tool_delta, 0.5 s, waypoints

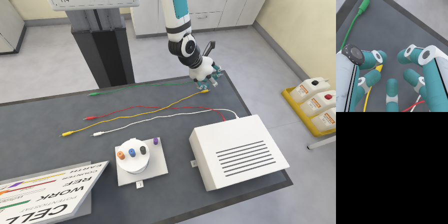R 222 506 475, 63 77 14, -5 22 -97, 33, tips 0 -25 146, 24 -8 147, 15 20 147, -14 20 147, -24 -7 146. Base. Camera 1444, 6 86 51, 100 -6 0

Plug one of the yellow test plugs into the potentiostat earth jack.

R475499526512508487499t500500500i500500500m500500500r501500500l500500500 B500500500
